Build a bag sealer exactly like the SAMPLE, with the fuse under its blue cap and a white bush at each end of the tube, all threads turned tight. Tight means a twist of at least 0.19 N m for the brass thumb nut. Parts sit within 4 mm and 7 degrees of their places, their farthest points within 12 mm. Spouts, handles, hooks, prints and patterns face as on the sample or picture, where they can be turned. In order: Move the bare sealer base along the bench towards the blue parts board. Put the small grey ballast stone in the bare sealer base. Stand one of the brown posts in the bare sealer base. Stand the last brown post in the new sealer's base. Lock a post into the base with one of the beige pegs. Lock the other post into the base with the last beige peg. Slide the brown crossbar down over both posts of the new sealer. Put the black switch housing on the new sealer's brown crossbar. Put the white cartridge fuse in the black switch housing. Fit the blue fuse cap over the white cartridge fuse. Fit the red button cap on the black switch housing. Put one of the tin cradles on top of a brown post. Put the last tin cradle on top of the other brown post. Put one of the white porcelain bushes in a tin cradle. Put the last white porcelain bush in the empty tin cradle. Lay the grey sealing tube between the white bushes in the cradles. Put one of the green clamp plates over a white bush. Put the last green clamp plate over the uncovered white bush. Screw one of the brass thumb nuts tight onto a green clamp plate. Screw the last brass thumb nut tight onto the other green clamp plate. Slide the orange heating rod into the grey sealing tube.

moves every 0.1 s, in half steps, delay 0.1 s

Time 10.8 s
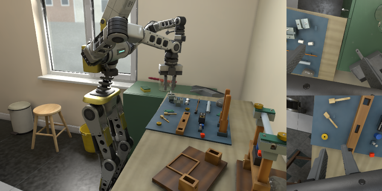C520 R537582501499600499600501506028e477507466 L565551618500600500534500594110e519510672

R530554542500538500500
R530554542500536500500e547532531
R529550538502534499500e542540522
R525544533502530499500e535532523
R519532526499522498500e526522522
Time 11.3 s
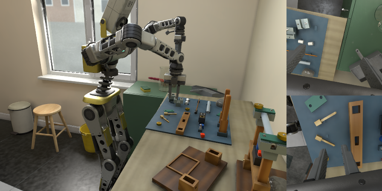C520 R546598513499600500595501468028e492515477 L565551618500600500534500594110e519510672

R511522517499516498500e517512517
R506510508
hold
hold
hold
